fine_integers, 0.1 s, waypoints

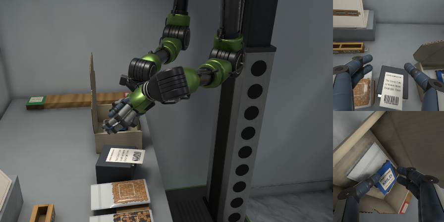R 396 77 895, 53 -44 -72, 55 -47 69, 32, tips 0 -25 145, 12 24 146, -12 24 146. L 435 316 1019, 75 -13 -64, -17 -98 0, 65, tips 0 41 145, 12 -41 147, -12 -41 147. Base. Camera 465 1151 1463, -20 -87 -45, -98 21 3
39573,7716,89523,21947,10238,4116,3215,0,-2539,14525,1151,2393,14590,-1151,2380,14614,43524,31649,101861,27734,-2420,12906,6480,0,4134,14521,1152,-4056,14673,-1151,-4056,14673,0,0,0

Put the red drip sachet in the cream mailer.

37820,3030,93760,21351,11696,4694,3219,0,-2493,14511,1152,2404,14583,-1152,2392,14608,43548,31649,101848,27744,-2424,12901,6520,0,4234,14576,1152,-4092,14675,-1151,-4092,14675,0,0,0
